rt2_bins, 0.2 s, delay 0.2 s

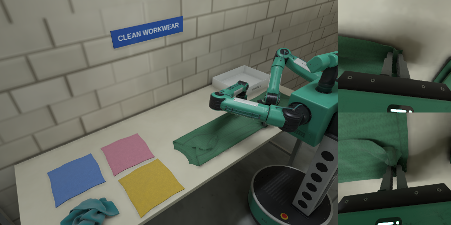R 291 85 17, -1 2 -100, 1 -100 -2, 9. L 530 90 17, 0 0 -100, 0 -100 0, 11. Base. Camera -368 1295 1025, 69 -43 -58, -56 -83 -5

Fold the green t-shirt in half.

0 128 128 128 128 128 128 240 128 128 128 128 128 128 233 128 128 128
